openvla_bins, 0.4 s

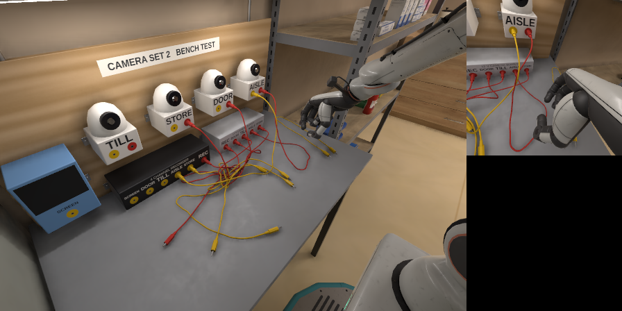R 270 -83 820, -33 81 49, -13 -55 82, 19, tips 23 37 155, 24 94 157, 9 62 105, -14 57 94, -30 55 85. Base. Camera 1344, 0 -78 -63

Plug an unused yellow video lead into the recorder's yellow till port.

80 152 94 151 155 163 20 129 130 128 129 125 128 128 128 128 128 128 128 128 128 128 128 128 128
